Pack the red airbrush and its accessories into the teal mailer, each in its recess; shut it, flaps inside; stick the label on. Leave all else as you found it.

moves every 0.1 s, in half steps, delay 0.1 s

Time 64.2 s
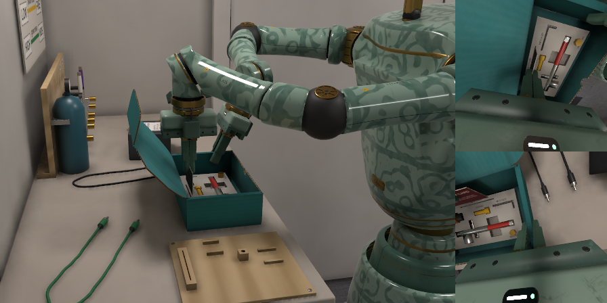C520 R492611531459591490477500597009e514549607 L481605495501600500597499523000e542560459

hold
L500500500
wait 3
L500500500
L499504502
L499506502
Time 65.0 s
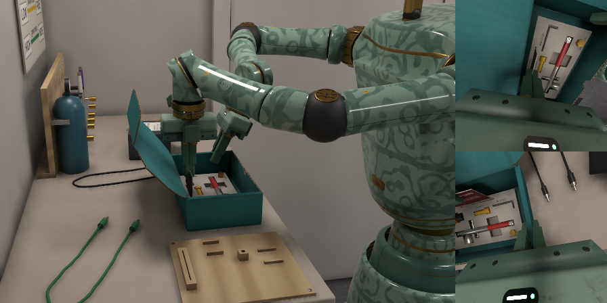C520 R492611531459591490477500597009e514549607 L481607495500600500597500523000e542561459

L500506500
L502506501
L506502502
L506500500
L504502500
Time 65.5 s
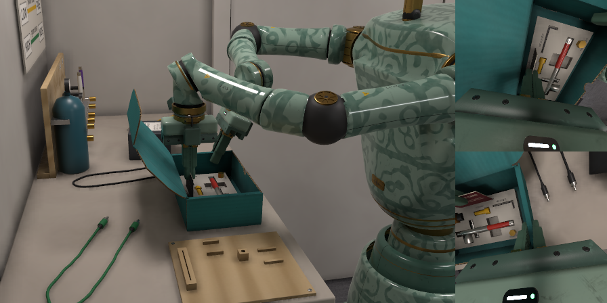C520 R492611531459591490477500597009e514549607 L481608496500600501597500523000e542562459

L502506501
L500512500
L500516500501498498500
R500500500 L500500500500500500500
L500500500500500500500
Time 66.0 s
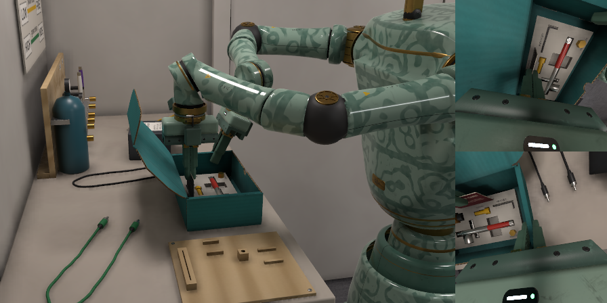C520 R492611531459591490477500597009e514549607 L481608496500600500597500523000e542562459

hold
hold
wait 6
L497502501
hold
hold
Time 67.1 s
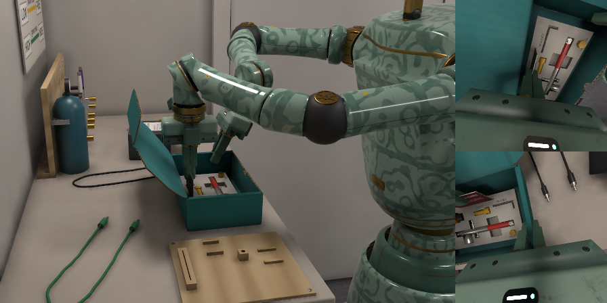C520 R492611531459591490477500597009e514549607 L481608496500600500597500523000e542562459

L500504500
L502504501
L503506499
L501510498
L500510500
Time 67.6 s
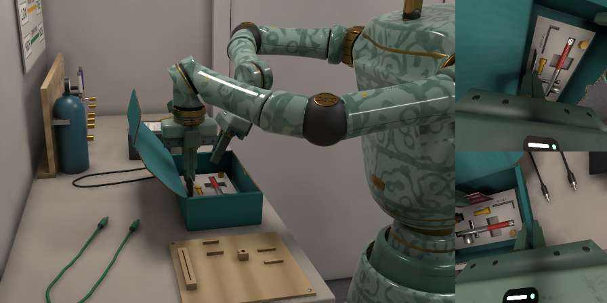C520 R492611531459591490477500597009e514549607 L481610496500600500597500523000e542563459

L501510503
L502510501
L502508501500500500513
hold
hold
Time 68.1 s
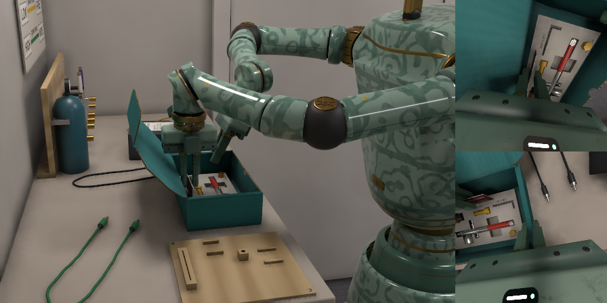C520 R492611531459591490477500597009e514549607 L481613496500600500597499523013e543565459

hold
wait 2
L501478498
L501454496500498500508
L504438489502494505500
L508432473506490513527
